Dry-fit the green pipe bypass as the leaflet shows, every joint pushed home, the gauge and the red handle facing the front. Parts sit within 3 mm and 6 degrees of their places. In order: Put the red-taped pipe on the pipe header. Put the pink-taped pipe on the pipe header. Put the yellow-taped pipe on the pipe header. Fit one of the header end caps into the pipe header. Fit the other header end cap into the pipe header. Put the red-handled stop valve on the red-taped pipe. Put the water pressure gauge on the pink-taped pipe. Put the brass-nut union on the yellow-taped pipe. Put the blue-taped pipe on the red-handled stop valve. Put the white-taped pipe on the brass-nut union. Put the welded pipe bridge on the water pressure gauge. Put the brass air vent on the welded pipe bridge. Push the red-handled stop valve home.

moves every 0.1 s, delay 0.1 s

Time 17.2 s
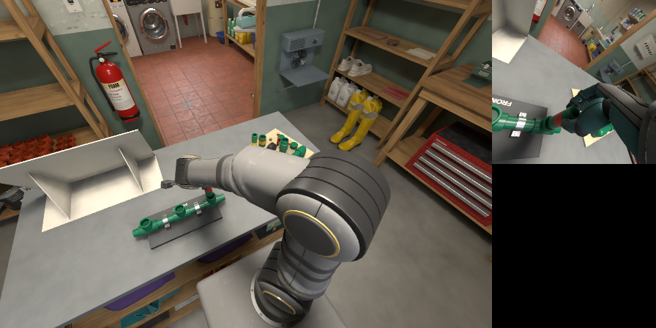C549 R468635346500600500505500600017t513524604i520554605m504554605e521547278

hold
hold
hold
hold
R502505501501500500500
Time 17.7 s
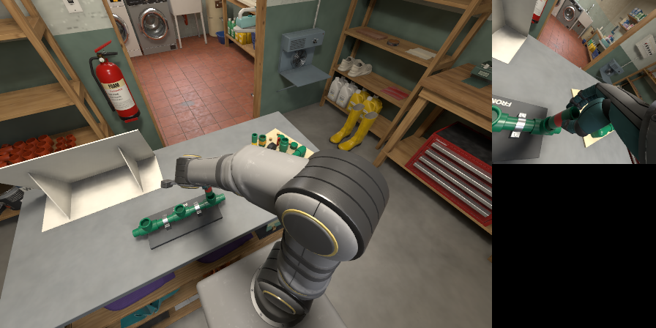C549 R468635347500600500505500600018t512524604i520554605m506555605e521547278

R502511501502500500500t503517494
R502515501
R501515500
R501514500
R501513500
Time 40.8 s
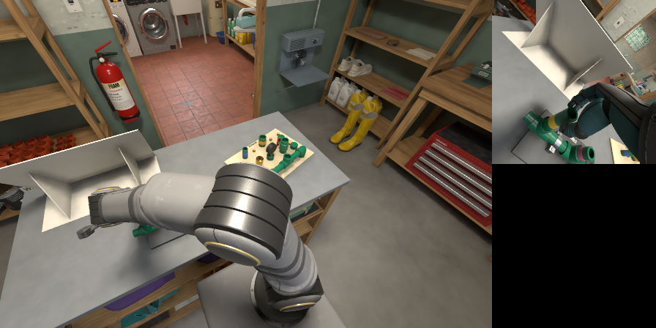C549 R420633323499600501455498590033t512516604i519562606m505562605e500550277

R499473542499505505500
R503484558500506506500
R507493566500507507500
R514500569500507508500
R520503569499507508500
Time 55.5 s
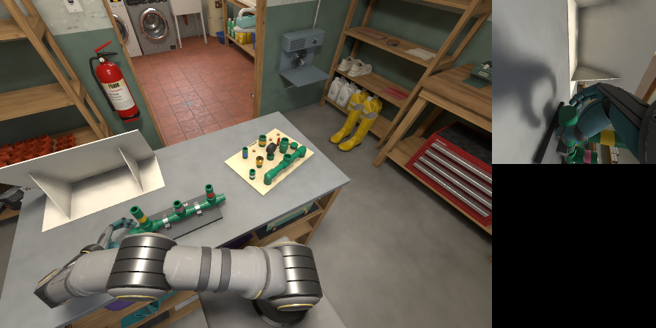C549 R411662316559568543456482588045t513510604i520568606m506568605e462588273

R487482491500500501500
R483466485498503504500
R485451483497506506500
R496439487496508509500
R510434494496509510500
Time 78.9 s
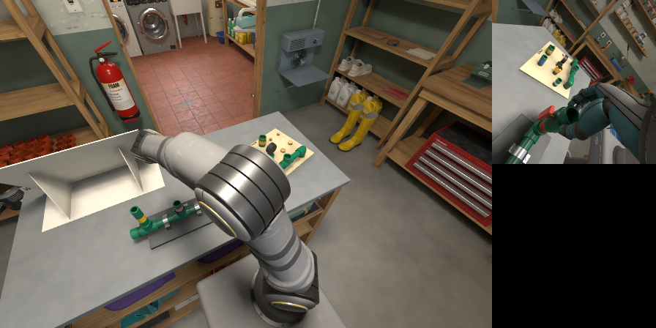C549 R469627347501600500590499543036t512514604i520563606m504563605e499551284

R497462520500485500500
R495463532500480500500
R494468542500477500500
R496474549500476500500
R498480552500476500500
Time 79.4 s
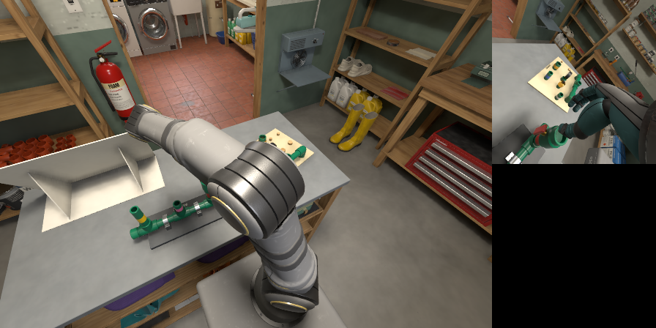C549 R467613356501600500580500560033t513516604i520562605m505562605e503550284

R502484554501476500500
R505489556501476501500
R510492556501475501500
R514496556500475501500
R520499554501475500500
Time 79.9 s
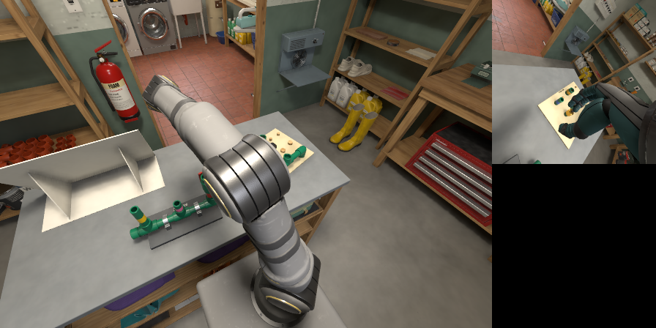C549 R468607378501600500555500584032t513516604i520562605m505562605e500552290

R526502551501476500500
R532506547501476501500
R537509543500476501500
R541512537500476501500
R545515532501476501500
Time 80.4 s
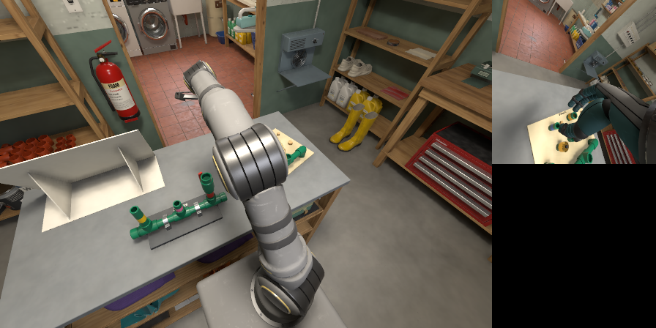C549 R478608398501600499523500597032t513516604i520562605m505562605e502554299

R548517525501476501500
R551519520501476501500
R551521514501476500500
R551523510501475500500
R550525506500475500500
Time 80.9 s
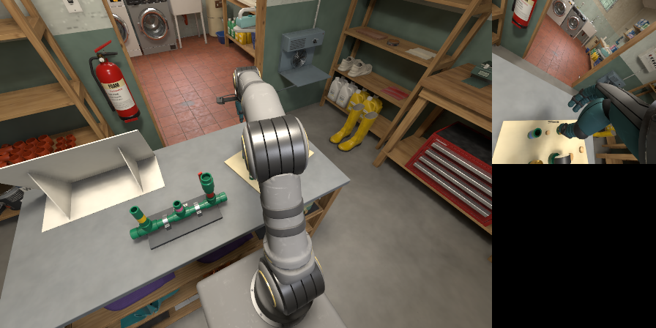C549 R497615408500600500489500599032t513516604i520562605m505562605e512555306

R550527503500475500500
R548530499500475500500
R545533497500476500500
R539537495500476500500e527514518
R532540495500477501500e524517519
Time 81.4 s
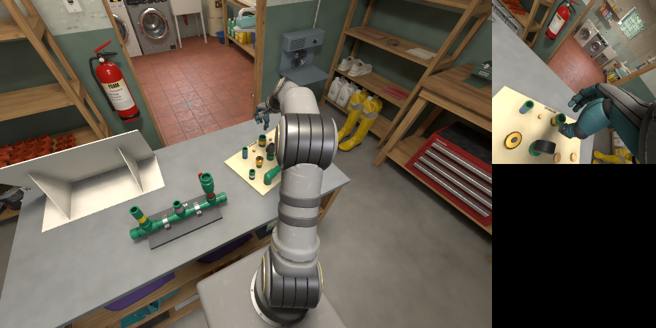C549 R517627409500600500455500589032t513516604i520562605m505562605e524558312

R522537495500482501500
R513530497500487500500
R506519499
R502510500
R500504500500499500500
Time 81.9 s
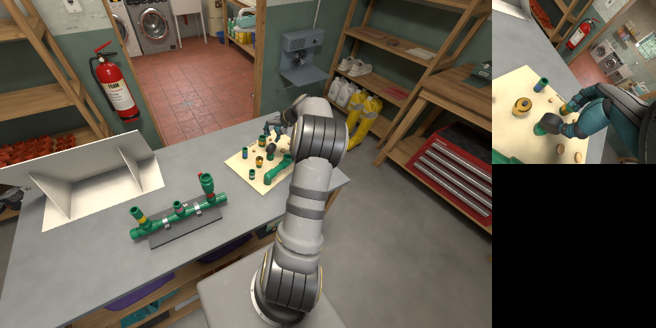C549 R526641408500600500435500576032t513516604i520562605m505562605e532564319

hold
hold
R500500500
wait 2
R500509499500499500500
R500518498501498500500
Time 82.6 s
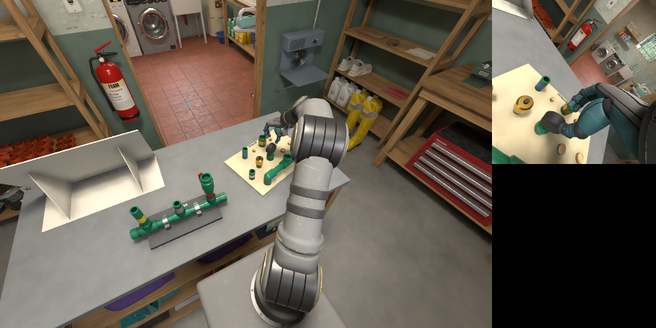C549 R526642408500600500434500575032t513516604i520562605m505562605e532564319

R501526498
R501529499t500502500i500497500m500498500
R500528500t500505500i500495500m500495500
R500525500i500495500
R500516501t500505500i500495500m500495500
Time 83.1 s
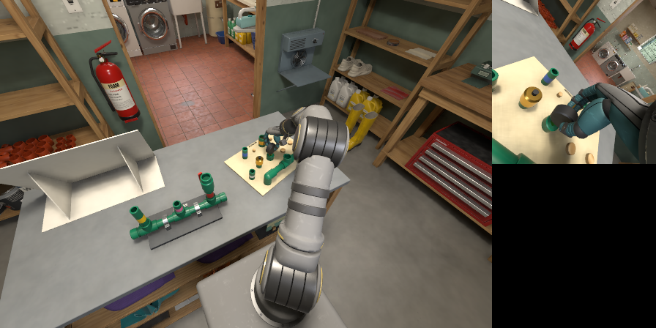C549 R526652407500600500433500574027t513519605i520558605m505559605e534567322

R500509500t500504500i500495500m500495500
Rt500504500i500495500m500495500
Rt500504500i500495500m500495500
Rt500501500i500499500m500499500
Rt501507498i499497499m500497499
R500500500t501515495i499494497m500494497
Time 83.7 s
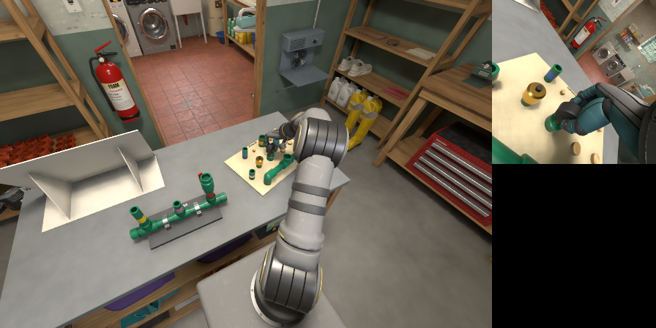C549 R526656407500600501433499574017t513523605i520553606m505553605e535569323

Rt502519493i499491497m499492496
R500494500i499491497
R499483500i498490497m499491496
R493470500
R481459500500501500500
R465454499500503500500
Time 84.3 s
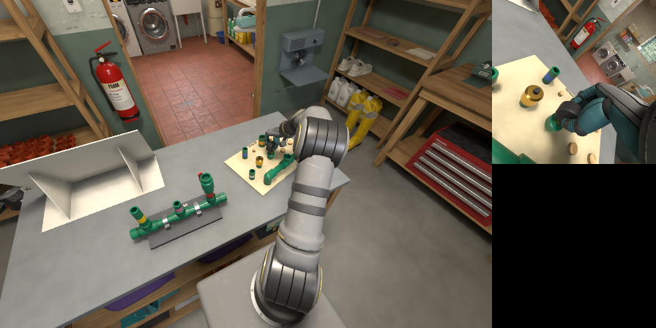C549 R526652407500600501433499574015t513525604i520553605m505553605e534567322

R452456497
R442462494500504500500
R438468491500504500500
R435472489500504500500
R435474486500504500500
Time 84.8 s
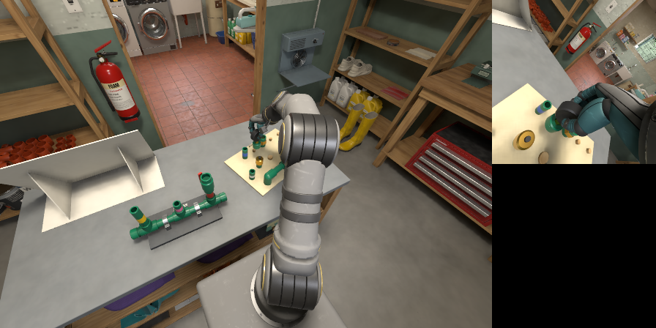C549 R507635405500600501436500577015t513525604i519552605m505552605e524559314

R435476483499503500500
R435478481500503500500
R436479477500503500500t500517495i499490497
R436480474500504501500
R438480471500504501500
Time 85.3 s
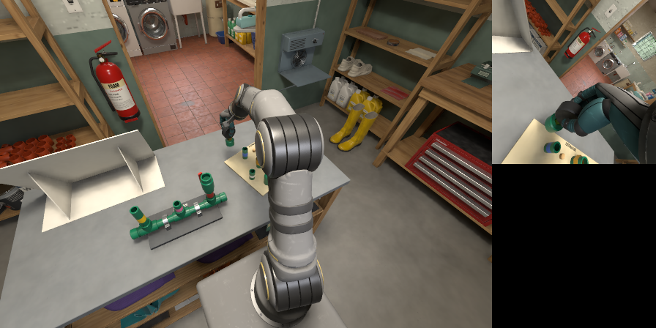C549 R480625398501600501440500580015t513525604i519552605m505552605e515555306

R440482467500504500500
R443483463500504500500
R446484458500504500500t502518494
R451485453
R455487447499503500500
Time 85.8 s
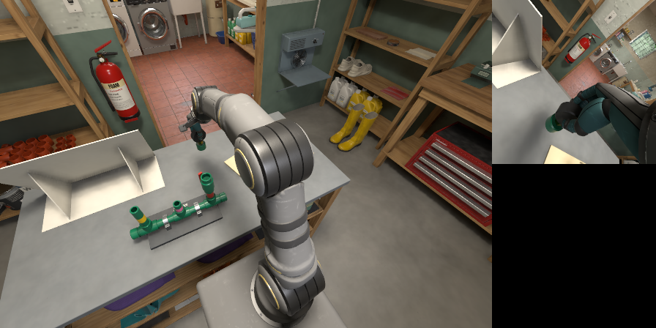C549 R456618384500600501445500584015t512525604i520552605m505552605e509552297

R462489442499504500500
R470492438499504500500
R481497434500504501500
R491502432500504501500
R501510433500504500500
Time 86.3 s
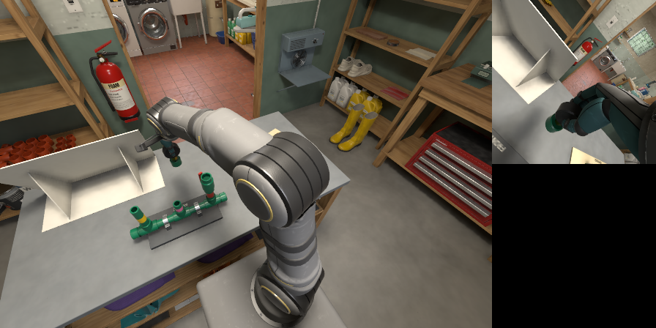C549 R441614360501600500449500586015t512525604i520552605m505552605e511548286

R510518438499504500500
R514524450499503500500
R513526466499502500500
R509522481
R505514492
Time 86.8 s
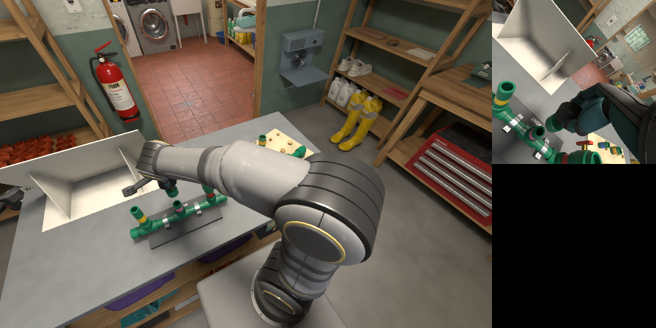C549 R443621337500600501453499588015t512525604i520552605m505552605e521547276

R502506498
hold
R500500501
R500500501500501500500t503518494
hold
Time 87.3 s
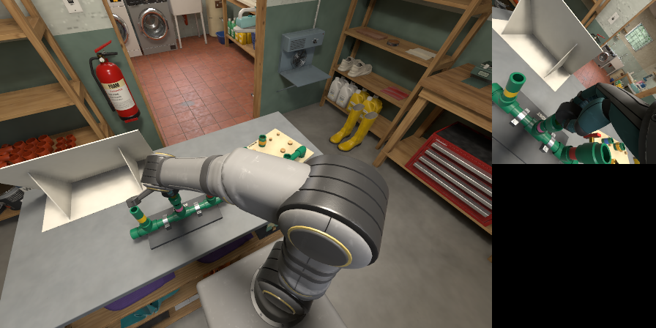C549 R444625334500600500454500589015t512525604i520552605m505552605e521547276

hold
hold
R500505501500501501500
R500511502
R500515502500501501500
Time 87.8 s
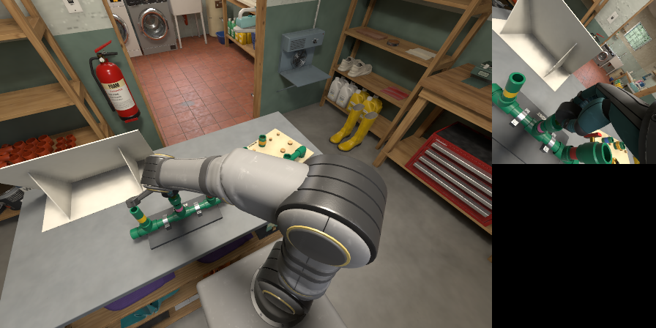C549 R444626334500600500455499589015t512525604i520552605m505552605e521547276

R500515501500501501500
R500514500
R501513500
R501513501
R501512501
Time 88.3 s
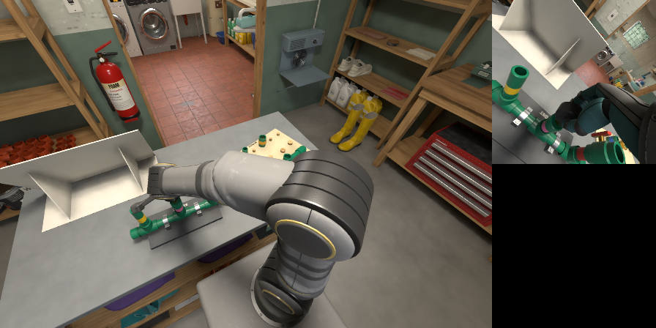C549 R444632334499600501456499590015t512525604i520552605m505552605e518547278

R500508501
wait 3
Rt502514496i499493498m500494498
R501501501t501505499i500498499m500498499
Rt500499500i500501500m500501500
Rt500499500i500501500m500501500
R501500501t500498500i500502500m500502500
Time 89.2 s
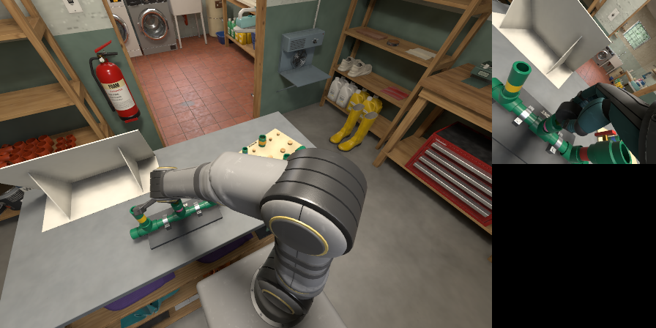C549 R444634335498600501456499590016t512524604i520553605m505553605e517547278

R501498501t500498500i500502500m500502500
R501488501t500495500i500507500m500506500
R500477502t500498500i500504500m500503500
R499467506t500493500i500508500m500507500
R497463513t501490500i500510500m500510500
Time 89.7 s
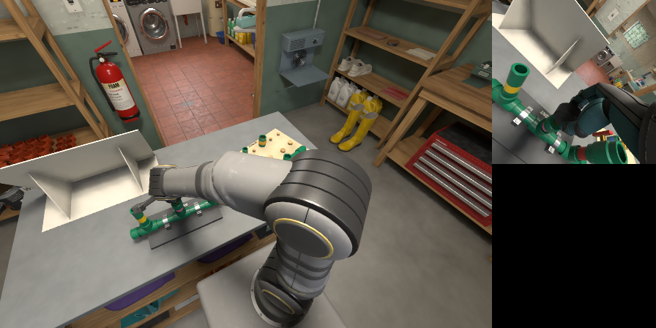C549 R444631335499600501456499590026t512520604i520558605m505558605e519547277

R495466530
R494474548
R498485563t500498500m500503500
R504493570i500501500
R513499572
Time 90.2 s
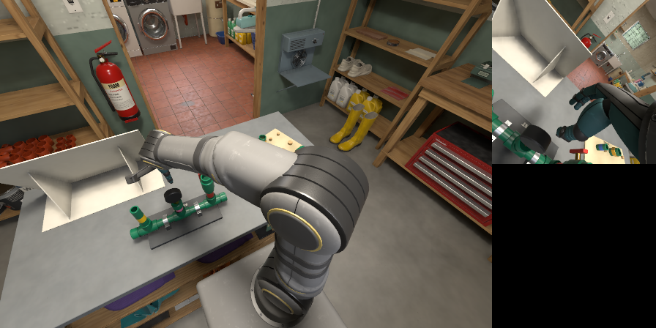C549 R442619348499600500456499590045t513510605i520568605m505568605e516547280

R521503570
R529506568501499500500
R535508565
R540510561
R544511558
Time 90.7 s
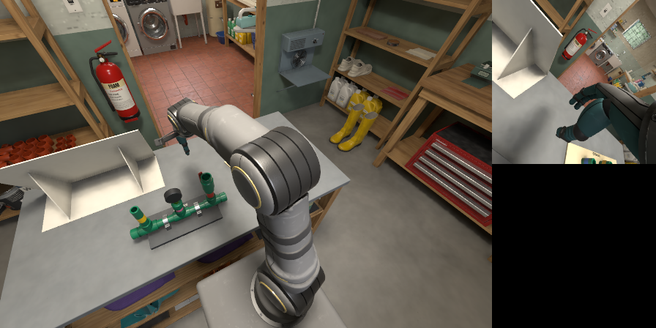C549 R450620376499600500455500589046t513510605i520568605m505569605e508550292

R548512554500500500500
R551513551
R554514548
R555514546
R557515543
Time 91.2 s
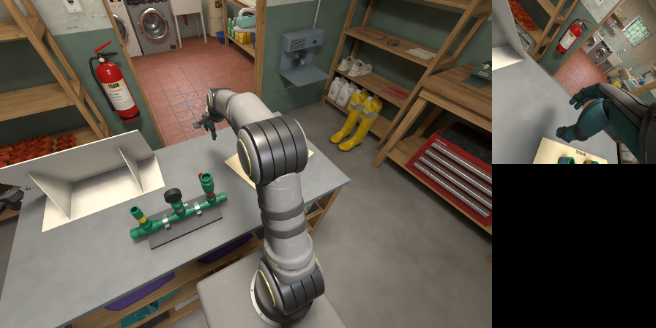C549 R470625398499600500455500589046t513510605i520568605m505569605e510555306

R558516541
R559518539
R560519537501499499500
R560522535
R559525533
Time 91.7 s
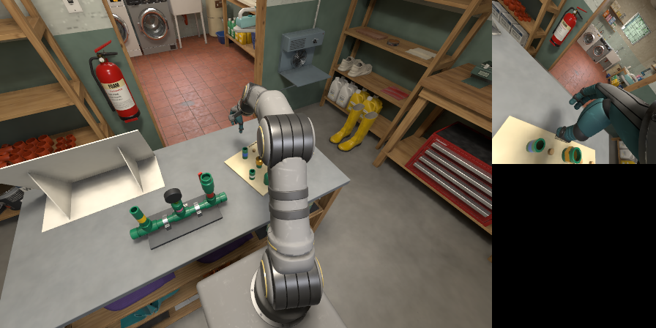C549 R493632415499600500455500589046t513510605i520568605m505569605e518563319

R557530530500500500500
R551535526
R538535519
R524531512
R511520506
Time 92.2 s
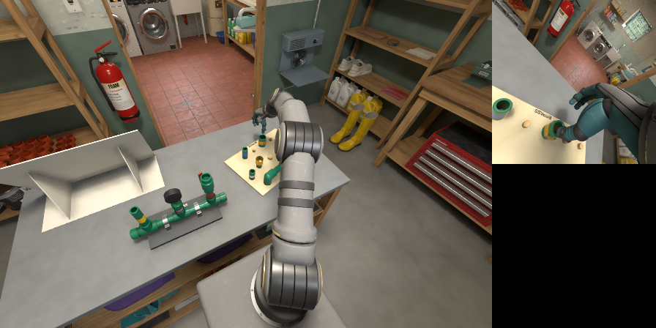C549 R516645427500600499454501589046t513510605i520568605m505569605e528576330

R504511502
hold
R500501500
hold
hold
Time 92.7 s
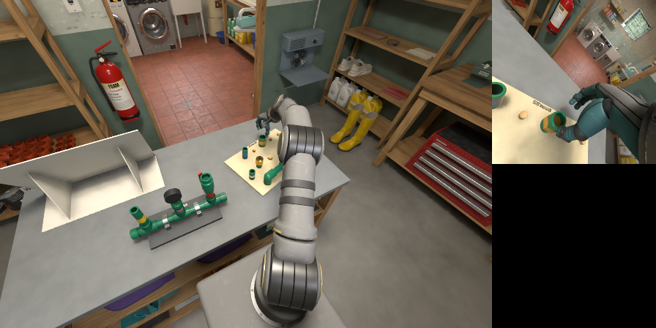C549 R518650429500600500454500589046t513510605i520568605m505569605e529580332

hold
R499510499
R499519499t500503500i500497500m500498500
R499526499t500505500i500495500m500495500
R499525500t500505500
R499517500t500505500i500495500m500496500
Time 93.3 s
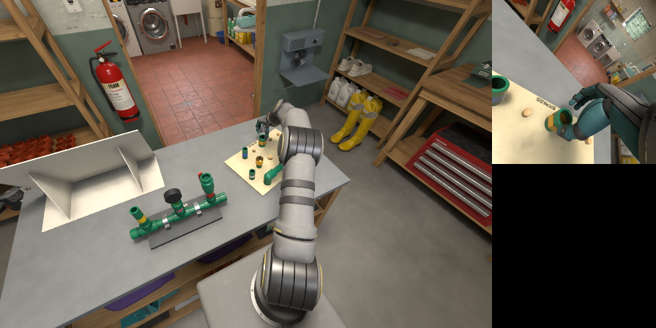C549 R518656428500600500454500589040t513513605i520565605m505566605e530581333

R500509500t500504500i500495500m500496500
Rt500504500i500495500m500496500
Rt500504500i500495500m500496500
R500500500t499500500i500495500m500496500
Rt500501500i500499500m500501500
